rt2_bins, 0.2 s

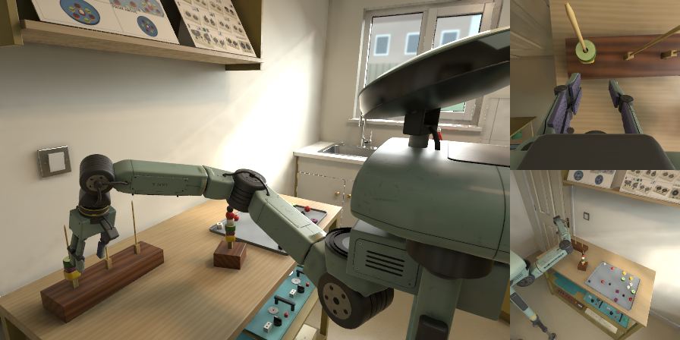R 835 185 154, 35 -1 -94, -3 -100 0, 48. Base. Camera 128 550 574, 50 -82 -27, -85 -52 1

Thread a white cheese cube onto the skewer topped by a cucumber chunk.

0 125 91 131 128 127 115 190 128 128 128
